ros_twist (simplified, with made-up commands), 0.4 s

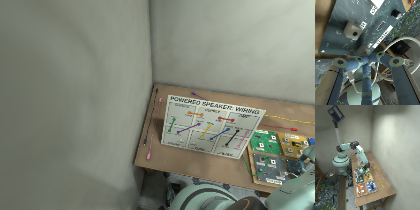R 229 -427 66, -60 3 -80, -80 -11 59, 5, tips 0 -7 144, 12 5 145, -11 4 145. Base. Camera 37 224 754, 53 11 -84, 20 -98 0

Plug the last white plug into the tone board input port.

twist: {linear: {x: 0.000, y: 0.000, z: -0.005}, angular: {x: 0.00, y: 0.00, z: 0.00}}
gripper: {position: 0.004}
thumb: {thumb_x: 0.000, thumb_y: 0.003, thumb_z: 0.000}
index: {index_x: -0.006, index_y: -0.005, index_z: -0.007}
middle: {middle_x: 0.005, middle_y: -0.004, middle_z: -0.006}
cmd_vel: {linear: {x: 0.000, y: 0.000}, angular: {z: 0.000}}
